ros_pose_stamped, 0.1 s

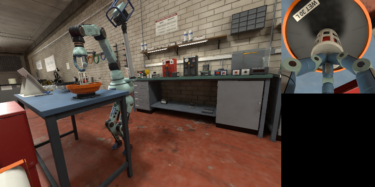R 496 277 1059, 1 1 -100, 90 43 1, 3, tips 0 -10 146, 8 4 146, -8 4 146. Base. Camera 892 1106 1008, -77 -61 -18, -61 79 -7
pose: {position: {x: 0.4962, y: 0.2771, z: 1.0587}, orientation: {x: 0.533, y: 0.846, z: 0.006, w: 0.003}}
gripper: {position: 0.0029}
thumb: {thumb_x: 0.0000, thumb_y: -0.0099, thumb_z: 0.1458}
index: {index_x: 0.0081, index_y: 0.0038, index_z: 0.1460}
middle: {middle_x: -0.0084, middle_y: 0.0044, middle_z: 0.1464}
base: {forward: 0.0000, left: 0.0000, turn_left: 0.000}

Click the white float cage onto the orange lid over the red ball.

pose: {position: {x: 0.4964, y: 0.2771, z: 1.0578}, orientation: {x: 0.533, y: 0.846, z: 0.007, w: 0.004}}
gripper: {position: 0.0049}
thumb: {thumb_x: 0.0000, thumb_y: -0.0121, thumb_z: 0.1460}
index: {index_x: 0.0102, index_y: 0.0053, index_z: 0.1461}
middle: {middle_x: -0.0105, middle_y: 0.0059, middle_z: 0.1465}
base: {forward: -0.0001, left: 0.0002, turn_left: 0.000}
